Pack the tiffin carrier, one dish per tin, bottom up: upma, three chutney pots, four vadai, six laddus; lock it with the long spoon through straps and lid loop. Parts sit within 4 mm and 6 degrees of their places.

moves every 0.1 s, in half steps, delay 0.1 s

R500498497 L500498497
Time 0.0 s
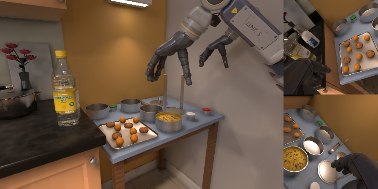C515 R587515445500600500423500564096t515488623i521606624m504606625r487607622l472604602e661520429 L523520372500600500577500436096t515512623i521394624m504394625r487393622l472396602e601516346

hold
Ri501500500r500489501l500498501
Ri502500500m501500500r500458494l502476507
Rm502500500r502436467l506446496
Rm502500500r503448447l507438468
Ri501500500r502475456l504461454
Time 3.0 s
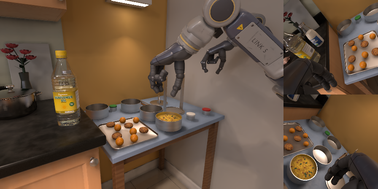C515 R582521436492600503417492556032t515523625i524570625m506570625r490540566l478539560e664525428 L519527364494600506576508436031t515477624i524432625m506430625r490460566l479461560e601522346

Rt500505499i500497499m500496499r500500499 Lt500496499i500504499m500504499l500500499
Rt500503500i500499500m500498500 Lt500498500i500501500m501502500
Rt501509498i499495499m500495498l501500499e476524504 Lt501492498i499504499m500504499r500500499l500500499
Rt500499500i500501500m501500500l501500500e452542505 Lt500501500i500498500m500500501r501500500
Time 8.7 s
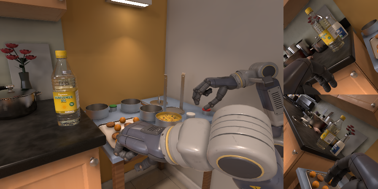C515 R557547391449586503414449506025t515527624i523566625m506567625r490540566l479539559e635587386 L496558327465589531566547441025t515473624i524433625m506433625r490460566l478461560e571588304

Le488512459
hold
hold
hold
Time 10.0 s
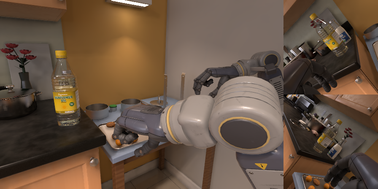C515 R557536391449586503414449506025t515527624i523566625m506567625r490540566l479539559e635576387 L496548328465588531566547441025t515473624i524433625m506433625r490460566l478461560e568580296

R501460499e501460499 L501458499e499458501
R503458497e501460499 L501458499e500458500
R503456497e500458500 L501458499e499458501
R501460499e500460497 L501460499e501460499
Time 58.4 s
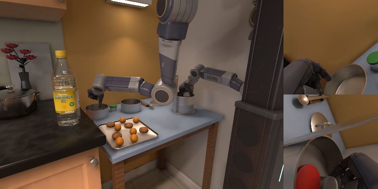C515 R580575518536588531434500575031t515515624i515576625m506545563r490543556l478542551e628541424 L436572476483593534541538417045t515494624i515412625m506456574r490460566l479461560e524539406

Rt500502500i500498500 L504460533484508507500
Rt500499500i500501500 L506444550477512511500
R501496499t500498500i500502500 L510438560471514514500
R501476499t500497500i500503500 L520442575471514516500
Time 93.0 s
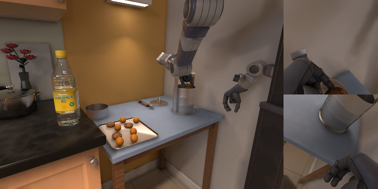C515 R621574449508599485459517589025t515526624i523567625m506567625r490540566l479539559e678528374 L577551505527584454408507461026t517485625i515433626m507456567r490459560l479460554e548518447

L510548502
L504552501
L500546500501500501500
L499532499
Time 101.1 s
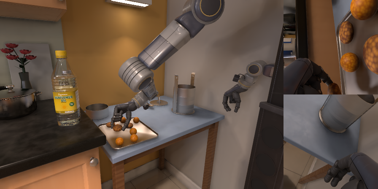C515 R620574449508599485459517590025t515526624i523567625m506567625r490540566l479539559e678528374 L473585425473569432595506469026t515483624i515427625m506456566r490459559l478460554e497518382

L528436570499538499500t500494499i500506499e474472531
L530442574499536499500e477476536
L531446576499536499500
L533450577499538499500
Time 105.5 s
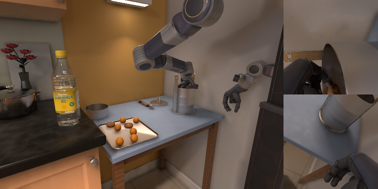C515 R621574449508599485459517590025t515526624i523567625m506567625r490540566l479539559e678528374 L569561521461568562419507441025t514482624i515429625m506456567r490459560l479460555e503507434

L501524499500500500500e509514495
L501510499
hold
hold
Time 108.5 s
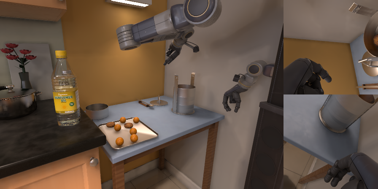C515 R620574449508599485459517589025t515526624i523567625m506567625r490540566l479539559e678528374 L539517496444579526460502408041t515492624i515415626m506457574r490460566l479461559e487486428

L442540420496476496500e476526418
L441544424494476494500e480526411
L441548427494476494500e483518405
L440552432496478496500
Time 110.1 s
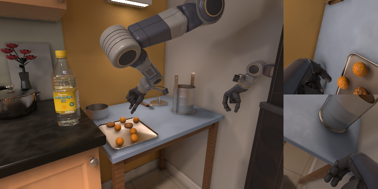C515 R620574449508599485459517590025t515526624i523567625m506567625r490540566l479539559e678528374 L486577451452587487519496402041t515492624i515415626m506457574r490460566l479461559e486497367

L489548491503502500500e497502511
L497524497e496498513
hold
L503498500
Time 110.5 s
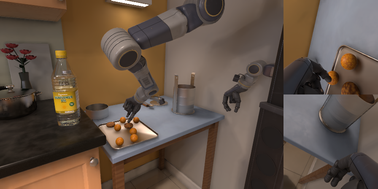C515 R620574449508599485459517590025t515526624i523567625m506567625r490540566l479539559e678528374 L483586450452587488518497402041t515492624i515415626m506457574r490460566l479461559e487498368

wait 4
L503498500
hold
hold
hold
L501524499499500501500t500495500i500504500
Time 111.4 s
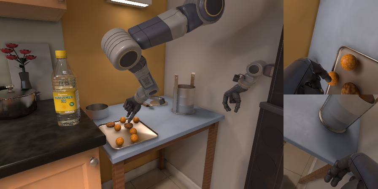C515 R620574449508599485459517590025t515526624i523567625m506567625r490540566l479539559e678528374 L483586450452587488518497402041t515492624i515415626m506457574r490460566l479461559e487498368

L500548497
L501548496t500495500i500504500
L501534496t500496500i500505500
L501516499t500496500i500505500
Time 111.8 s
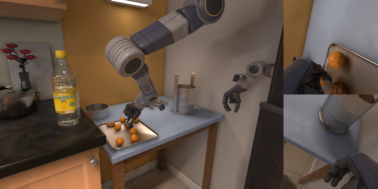C515 R620574449508599485459517590025t515526624i523567625m506567625r490540566l479539559e678528374 L483594449452587488518496402034t515487624i515419626m506457574r490460566l479461559e489503369

L501504499i500505500
L501500499t500497500i500506500
Lt500496500
Lt500499500i500502500
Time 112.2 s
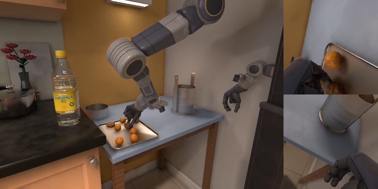C515 R620574449508599485459517590025t515526624i523567625m506567625r490540566l479539559e678528374 L483596449451587488518497402029t515484624i515424626m506457574r490460566l479461559e490505369

Lt501495499i501505499m500500499r500500499l500500499
Li501506499m500500497r500500497l500500497
L501498499t501494499i501507499
L501486499t500494500m500500497r500500497
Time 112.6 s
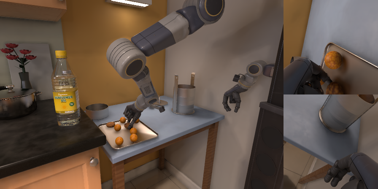C515 R620574449508599485459517590025t515526624i523567625m506567625r490540566l479539559e678528374 L483596449451587488518497402027t515483624i515425625m506457572r490460564l479461558e490505369

L501470501500498500500m500500497r500500497l500499498
L510450510500496500500m500500497l500499498
L522434523499496501500m500500497r499499498e481480518
L539428543499494501500e484494541
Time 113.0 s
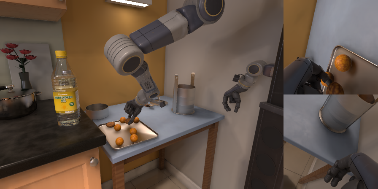C515 R620574449508599485459517590025t515526624i523567625m506567625r490540566l479539559e678528374 L485588451452587487520496402026t515482624i515425625m506457568r491460561l479460555e488502369

L551432559500492500500e490512559
L561440569500492500500m500499499r500499499l500500499e500528575
L565446573499492501500e507536588
L568452573499492501500t500494499i500506499e517540595
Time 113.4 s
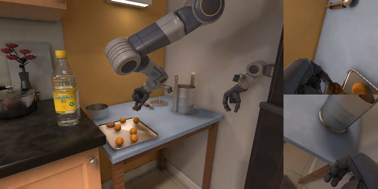C515 R620574449508599485459517590025t515526624i523567625m506567625r490540566l479539559e678528374 L496574464452586484526496403026t515482624i515426625m506456567r490459560l478460554e486504381

L568456573500492500500e525536601
L567456575500492500500e529528605
L565456576500492500500e536518610
L565456576500492500500e542508610
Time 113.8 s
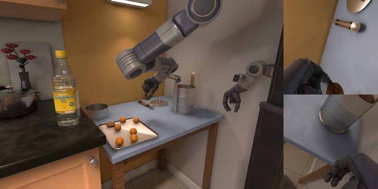C515 R620574449508599485459517590025t515526624i523567625m506567625r490540566l479539559e678528374 L510564481454586480532495405025t515481624i515426625m506456566r490458559l478460554e491511403

L565454576500492500500e543496608
L565452576501492501500e548484607
L564450578501494501500e552476603
L561450578501494501500e556468596
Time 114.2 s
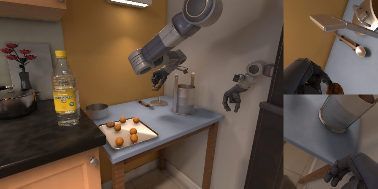C515 R620574449508599485459517590025t515526624i523567625m506567625r490540566l479539559e678528374 L524554498455586476538495408025t515481624i515426625m506456566r490458559l478460554e501511427

L559450576500492500500e559462590
L558448577501492499500
L558446577503494500500
L558446575503494500500
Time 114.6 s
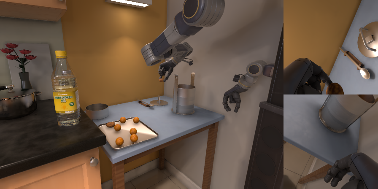C515 R621574449508599485459517590025t515526624i523567625m506567625r490540566l479539559e678528374 L537543515457586474543494410025t515481624i515427625m506456566r490458559l478460554e514503447

L560448570501494501500
L563454559501494501500
L564464544503494500500
L558484511503496500500
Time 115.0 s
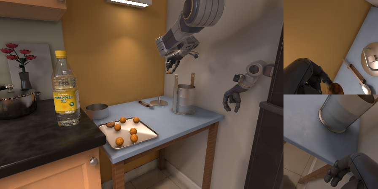C515 R621574449508599485459517590025t515526624i523567625m506567625r490540566l479539559e678528374 L551533530458586472548495412025t515481624i515427625m506456566r490458559l478460554e532492460

L549506475503496500500e527502505
L536530443503494500500e500524492
L527546421500494500500
L521558416500496500500
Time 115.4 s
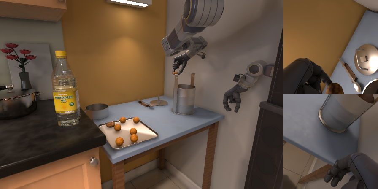C515 R621574449507599485459517589025t515526624i523567625m506567625r490540566l479539559e678528374 L561536523458586472551496414025t515481624i515427625m506456566r490458559l478460554e539492461

L520564425500496500500
L514558448
L506544472
L503526489500500500500
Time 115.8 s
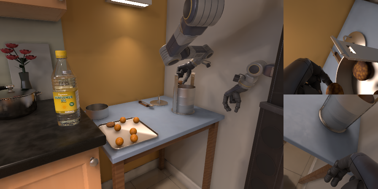C515 R621574449507599485459517590025t515526624i523567625m506567625r490540566l479539559e678528374 L565549509459586471553497415025t515481624i515427625m506456566r490458559l478460554e537503456

hold
hold
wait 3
L497498497
hold
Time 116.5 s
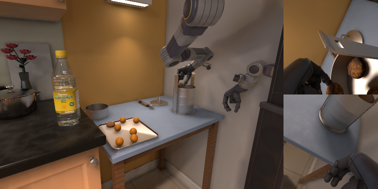C515 R621574449508599485459517590025t515526624i523567625m506567625r490540566l479539559e678528374 L565551509459586471553497415025t515481624i515427625m506456566r490458559l478460554e537505455

hold
hold
L501522496
L500546494e504512493
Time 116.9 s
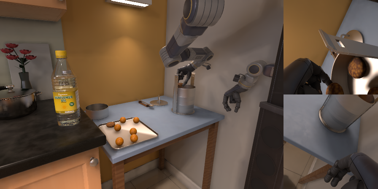C515 R621574449508599485459517589025t515526624i523567625m506567625r490540566l479539559e678528374 L565552509459587471553497415025t515481624i515427625m506456566r490458559l478460554e537505455

L499556496e504514493
L499552499
L500540497
L500524497
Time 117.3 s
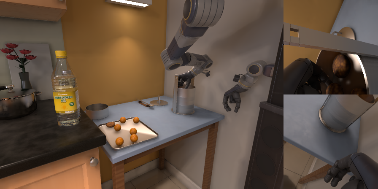C515 R621574449508599485459517590025t515526624i523567625m506567625r490540566l479539559e678528374 L565564508459586470553496415024t515481624i515427625m506456566r490458559l478460554e538509453

L500510497
hold
Lt499494499
hold
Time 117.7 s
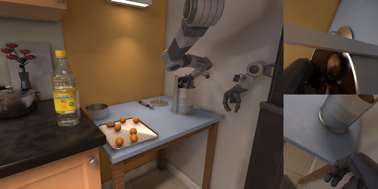C515 R621574449507599485459517590025t515526624i523567625m506567625r490540566l479539559e678528374 L565566508459586471553497415024t515481624i515427625m506456566r490458559l478460554e539510452

Lt499496500i501504500
Lt500499500i500501500
L500500497t501501500i500499500
Lt501502500i500498500
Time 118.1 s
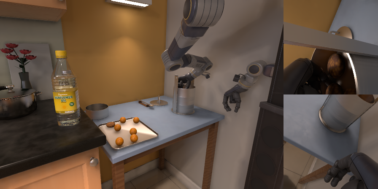C515 R621574449508599485459517589025t515526624i523567625m506567625r490540566l479539559e678528374 L565566508459586471553497415025t514481624i515426625m506456566r490458559l478460554e539510452

L500496497t501504500i500497500
L500474497t501505500i500495500
L499450499t500509500i500490500m500501504r500500502l500500502
L499434499503498500500t500507500m500501505r500500503
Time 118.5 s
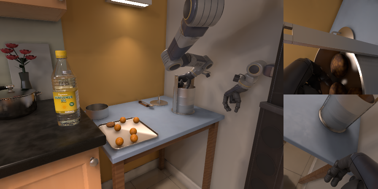C515 R621574449508599485459517589025t515526624i523567625m506567625r490540566l479539559e678528374 L565562508459586471553497415032t515485624i515422625m506456566r490458559l478460554e538509452

L496424501507498502500m500500506r500500504
L491412514514494503500m500500504l500500502e488464520
L485402528521490505500m500500503r500500502e491456522
L478402538524488505500r500500502e494454523
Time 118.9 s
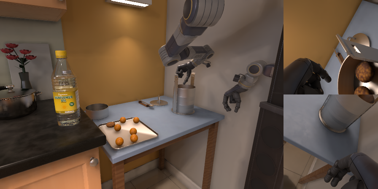C515 R621574449507599485459517590025t515526624i523567625m506567625r490540566l479539559e678528374 L564545511459588477556504417041t515491624i515415625m506456573r490459563l478460556e536504455

L471410542523488503500l501500502
L454428530520488503500r500501501
L438450510520488503500r500501501
L417472486521486505500l500501501e435500479
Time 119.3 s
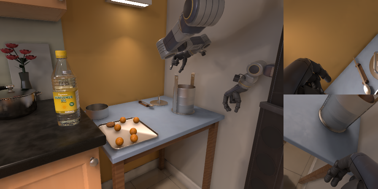C515 R621574449507599485459517589025t515526624i523567625m506567625r490540566l479539559e678528374 L556527519458590487563519425041t515492624i515415625m506457574r490459565l479460558e533496459

L402492467521486505500e413494467
L398508454520486503500e405488459
L399518447518484502500e413500447
L405524444518482502500l501500500e426518438
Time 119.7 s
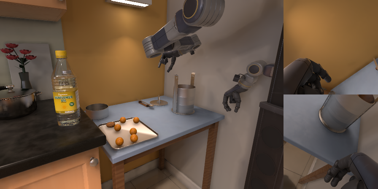C515 R621574449507599485459517589025t515526624i523567625m506567625r490540566l479539559e678528374 L534526512457590497570532436041t515492624i515415625m506457574r490460566l478461559e515494452

L408526445517482500500e436526431
L408530442514480500500e441528424
L411532439514480500500e449528418
L412534438514480497500e455526413
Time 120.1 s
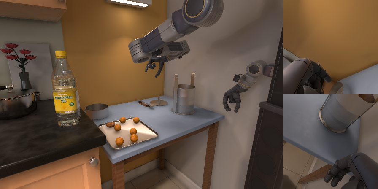C515 R621574449508599485459517589025t515526624i523567625m506567625r490540566l479539559e678528374 L514533500457590502578539451041t515492624i515415625m506457574r490460566l479461559e499499437

L413534436514480495500e459524409
L416536433513480493500e466522405
L419538433513480493500e474520403
L421542432511480492500e482518401
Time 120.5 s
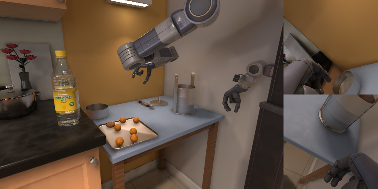C515 R620574449508599485459517589025t515526624i523567625m506567625r490540566l479539559e678528374 L495541486460592506586539467041t515492624i515415625m506457574r490460566l479461559e490505416

L424544429512480489500e491516398
L425544428512480486500e496510398
L428548428512480486500e505508401
L432554429513480485500e512508405
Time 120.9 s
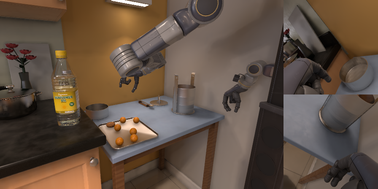C515 R620574449508599485459517589025t515526624i523567625m506567625r490540566l479539559e678528374 L478551471468594509593533484041t515492624i515415625m506457574r490460566l479461559e488508394

L433558431513482485500
L440568435513482482500
L447576442513482482500
L457586453513484482500e526514458
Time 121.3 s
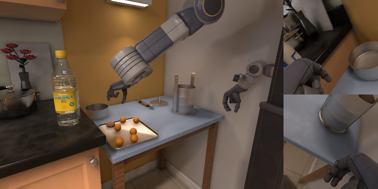C515 R620574449508599485459517590025t515526624i523567625m506567625r490540566l479539559e678528374 L464566457479597515598521501041t515492624i515415625m506457574r490460566l479461559e492510374

L468590464513484482500e523516475
L482576478512488486500
L495554491509492489500
L499526496
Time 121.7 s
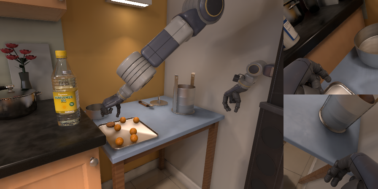C515 R620574449508599485459517590025t515526624i523567625m506567625r490540566l479539559e678528374 L458584451489597522599509512041t515492624i515415625m506457574r490460566l479461559e497514368

hold
hold
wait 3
L504498501
hold
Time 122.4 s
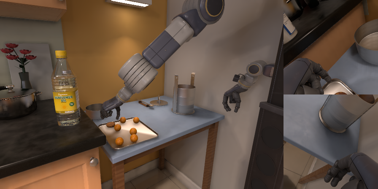C515 R620574449508599485459517590025t515526624i523567625m506567625r490540566l479539559e678528374 L458586451490597523599507513041t515492624i515415625m506457574r490460566l479461559e498516368

hold
hold
L503522497t500495500i500505500
L503546497503498500500
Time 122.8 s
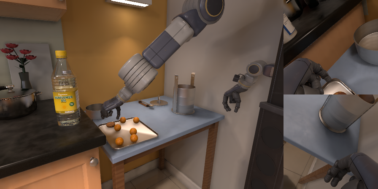C515 R620574449508599485459517590025t515526624i523567625m506567625r490540566l479539559e678528374 L458586451490597523599507513041t515492624i515415625m506457574r490460566l479461559e499516368

L503546497i500505500e510514510
L503532497t500496500i500505500
L503516500i500505500
L503504500t500497500i500505500
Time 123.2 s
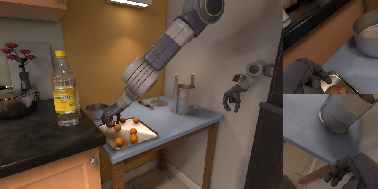C515 R620574449508599485459517590025t515526624i523567625m506567625r490540566l479539559e678528374 L458595451490597524599507514033t515487624i515421625m506457574r490460566l479461559e501519370

Lt500496500i500505500
L501502499499500501500t500496500i500505500
Lt500499500i500501500
Lt500495499i501505499m500500499r500500499l500500499
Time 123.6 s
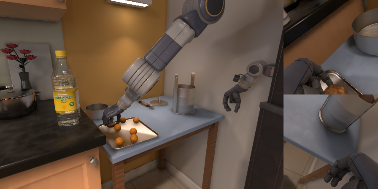C515 R621574449508599485459517590025t515526624i523567625m506567625r490540566l479539559e678528374 L459595451490597524599507514029t515485624i515425625m506457574r490460566l479461559e501519370

Lm500500497r500500497l500500497
L499500499t500494499i501506499
L499488499t500494500m500500497r500500497
L500470500m500500497r500500497l501499498
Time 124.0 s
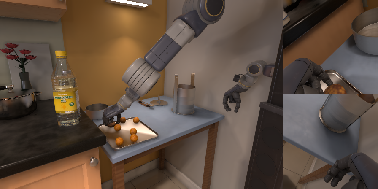C515 R621574449508599485459517590025t515526624i523567625m506567625r490540566l479539559e678528374 L459595451490597523599507514028t515484624i515427625m506457571r490460563l479461557e501519370

L508448506500500503500m500500497
L518434510500502506500t501494500i500505500m500500497r500499498l500499498e489484494
L534424523498508507500e484482498
L549420536500516508500e483484505
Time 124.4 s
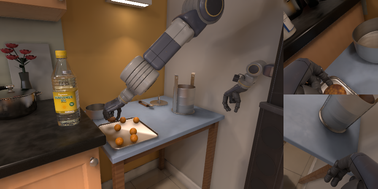C515 R620574449508599485459517590025t515526624i523567625m506567625r490540566l479539559e678528374 L460586452488597523599509513026t515483624i515427625m506457568r490459561l479460555e499517369

L561424546500520508500t501494499i501507499m500499499r500499499l500500499e484490515
L566432551501520507500e484494527
L570440555500520506500e485500537
L572444558500520506500e486502546
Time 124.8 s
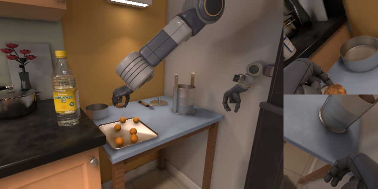C515 R620574449508599485459517590025t515526624i523567625m506567625r490540566l479539559e678528374 L472569462486596525599515500026t515482624i515427626m506456566r490458559l478460554e496514372

L574448559500520506500t500493499e489504552
L575450558503520506500t500495499i500505499e492504558
L575452558501522504500m500500501l501500501e493502562
L574450557501522504500r500500501e495500566
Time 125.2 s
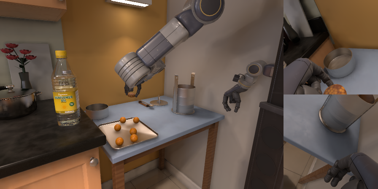C515 R620574449508599485459517590025t515526624i523567625m506567625r490540566l479539559e678528374 L488558475486595527597519485025t515482624i515428625m506456566r490458559l478460553e493515384

L574450557503520503500t500495500e496498571
L575452558501522501500e500494575
L575452558501522501500e504490576
L574450557501522501500e506486578
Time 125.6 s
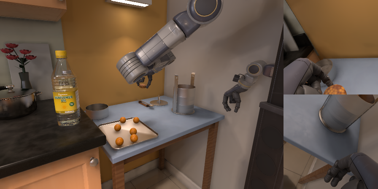C515 R620574449508599485459517590025t515526624i523567625m506567625r490540566l479539559e678528374 L504547488488595530593521470025t515482624i515428625m506456567r490458560l479460554e493514399

L574450557500522500500e510484579
L574452557500522500500e513480579
L578454555500522497500e517478578
L580456554500522497500e521476574
